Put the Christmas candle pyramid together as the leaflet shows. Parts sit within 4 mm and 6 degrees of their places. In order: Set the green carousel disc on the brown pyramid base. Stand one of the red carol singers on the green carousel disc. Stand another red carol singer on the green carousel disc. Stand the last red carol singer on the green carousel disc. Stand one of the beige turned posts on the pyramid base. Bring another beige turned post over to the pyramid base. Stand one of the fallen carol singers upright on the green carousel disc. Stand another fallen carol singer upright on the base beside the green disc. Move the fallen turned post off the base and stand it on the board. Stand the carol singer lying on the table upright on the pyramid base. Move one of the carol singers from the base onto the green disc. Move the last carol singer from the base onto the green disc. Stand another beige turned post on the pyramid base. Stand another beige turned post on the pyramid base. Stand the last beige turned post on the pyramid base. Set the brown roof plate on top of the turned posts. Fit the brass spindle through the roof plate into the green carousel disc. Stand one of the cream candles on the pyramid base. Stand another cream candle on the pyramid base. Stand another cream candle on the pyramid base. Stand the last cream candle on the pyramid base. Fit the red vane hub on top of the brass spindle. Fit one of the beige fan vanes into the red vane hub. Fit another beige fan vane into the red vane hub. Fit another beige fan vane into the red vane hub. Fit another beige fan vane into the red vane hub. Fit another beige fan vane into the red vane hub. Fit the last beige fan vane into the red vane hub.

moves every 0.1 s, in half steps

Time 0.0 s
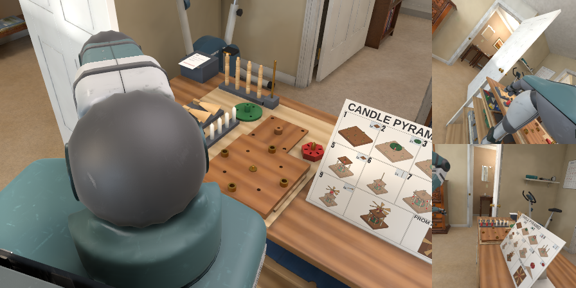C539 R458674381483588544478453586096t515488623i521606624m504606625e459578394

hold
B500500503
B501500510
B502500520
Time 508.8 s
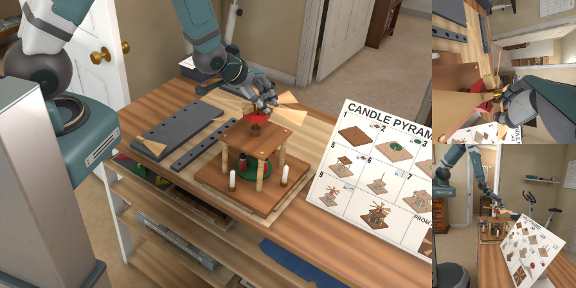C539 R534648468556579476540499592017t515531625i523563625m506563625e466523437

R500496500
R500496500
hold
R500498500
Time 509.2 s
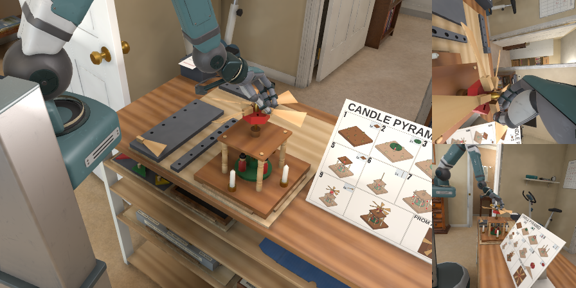C539 R534648468556579476540499592017t515531625i523563625m506563625e466522437

hold
hold
hold
R500492500t500498500i500502500m500502500
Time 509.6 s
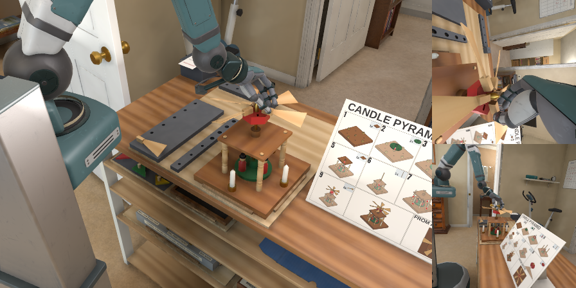C539 R534647468556579476540499592017t515531625i523563625m506563625e466522437

R500482500
R500470500m500502500
R497462503
R486454515503500506500
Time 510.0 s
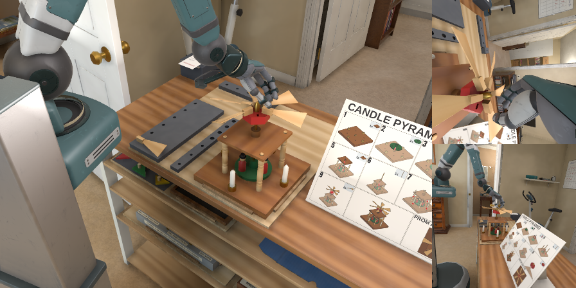C539 R534642468556579476540499592021t515529625i523565625m507565625e462519435

R470452529506500511500
R449462548512500517500
R430480563515502522500
R418500566515502525500
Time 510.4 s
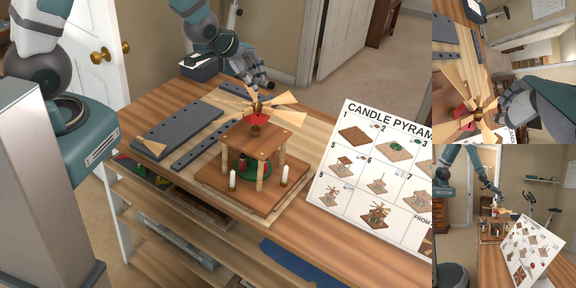C539 R524635477547586482541497591021t515529625i523565625m507565625e451513433

R413514561516504524500
R408526551518504522500
R404536544518506522500
R404542538516506521500
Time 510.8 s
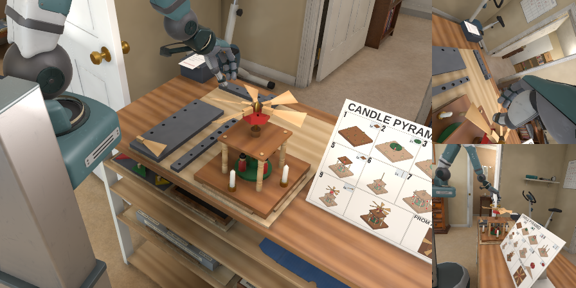C539 R505640487532594491545493589021t515529625i523565625m507565625e447513437

R405548534516506521500
R408552531516506521500
R409558530516506521500
R412562527515504519500
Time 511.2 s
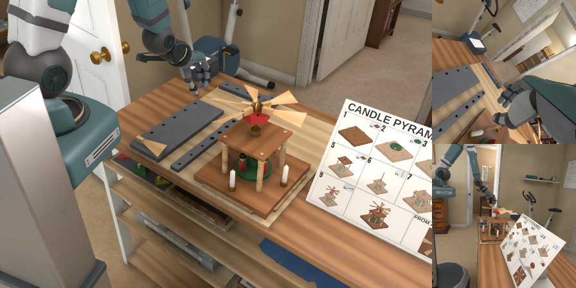C539 R486650494518598501550490586021t515529625i523565625m507565625e448517446

R413564525515504519500
R414568521513506521500
R417572521515506522500
R420576521513506521500
